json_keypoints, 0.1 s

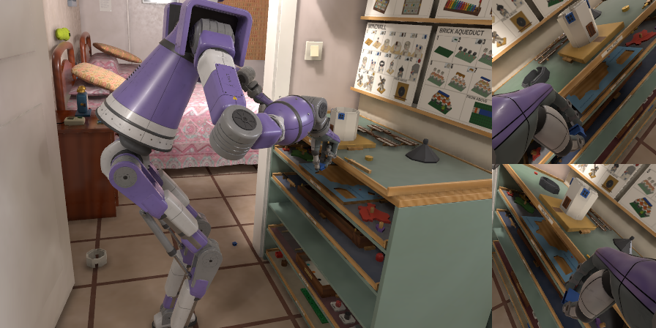R 409 -235 822, 3 4 -100, 87 49 4, 17, tips 15 31 125, 24 62 126, 7 63 125, -10 43 56. L 400 227 816, -2 -4 -100, -95 30 1, 11, tips 16 -34 124, 24 -60 125, 6 -60 125, -10 -43 56. Base. Camera -161 -1262 1235, 29 89 -35, 96 -29 5
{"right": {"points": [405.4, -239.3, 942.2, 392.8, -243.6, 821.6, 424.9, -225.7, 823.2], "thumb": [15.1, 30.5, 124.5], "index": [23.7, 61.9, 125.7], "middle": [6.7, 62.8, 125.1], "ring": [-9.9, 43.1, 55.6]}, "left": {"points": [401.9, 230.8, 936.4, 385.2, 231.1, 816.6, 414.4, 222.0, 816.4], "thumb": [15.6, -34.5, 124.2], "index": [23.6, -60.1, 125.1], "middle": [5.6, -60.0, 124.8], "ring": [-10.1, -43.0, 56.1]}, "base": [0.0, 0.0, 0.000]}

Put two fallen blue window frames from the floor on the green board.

{"right": {"points": [438.9, -254.5, 987.2, 432.0, -254.3, 866.9, 450.3, -242.8, 867.8], "thumb": [15.8, 42.4, 121.1], "index": [22.6, 55.2, 123.8], "middle": [6.2, 58.4, 123.6], "ring": [-9.9, 43.2, 55.7]}, "left": {"points": [432.7, 247.3, 984.4, 420.2, 244.8, 864.6, 439.8, 241.0, 864.3], "thumb": [15.6, -44.5, 121.2], "index": [22.7, -54.5, 123.3], "middle": [5.4, -55.1, 122.8], "ring": [-10.0, -43.1, 56.1]}, "base": [0.1, -0.1, 0.000]}
